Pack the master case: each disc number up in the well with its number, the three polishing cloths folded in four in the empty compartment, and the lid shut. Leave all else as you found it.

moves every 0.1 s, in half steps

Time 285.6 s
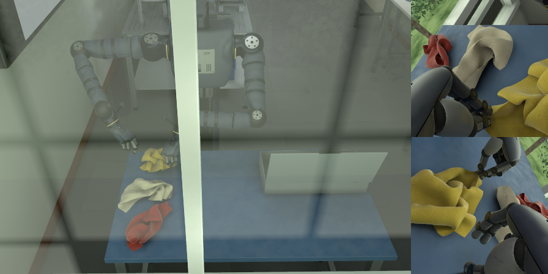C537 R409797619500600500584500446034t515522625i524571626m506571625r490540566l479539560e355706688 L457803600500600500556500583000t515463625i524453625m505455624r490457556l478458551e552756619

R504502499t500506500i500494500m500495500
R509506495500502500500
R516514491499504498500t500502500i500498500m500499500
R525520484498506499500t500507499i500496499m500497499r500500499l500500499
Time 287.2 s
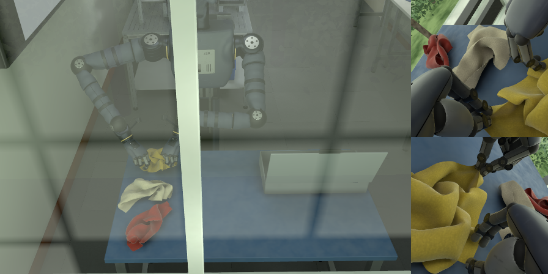C537 R424813610502600498577497437022t515528625i524565625m506565625r490540566l478539559e359716668 L457803600500600500556500583000t515463625i524453625m505455624r490457556l478458551e552756619

R501510498
R502510499
R500508500
hold
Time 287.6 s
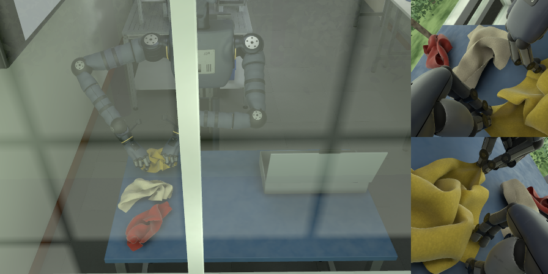C537 R424815609502600498577497437022t515528625i524565625m506565625r490540566l478539560e359717667 L457803600500600500556500583000t515463625i524453625m505455624r490457556l478458551e552756619

R499504502
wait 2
R500504500t500505500i500495500m500495500
hold
Ri500495500m500495500
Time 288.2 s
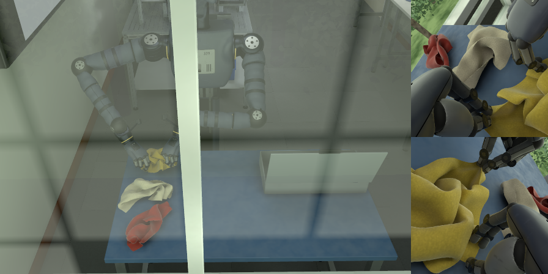C537 R424815609502600498577497437017t515530625i524562625m506562625r490540566l478539560e359717667 L457803600500600500556500583000t515463625i524453625m505455624r490457556l478458551e552756619

Rt500506500i500495500m500495500
Rt500506500i500495500m500495500
Rt500507500i500495500m500495500
Rt500508499i500494500m500495500
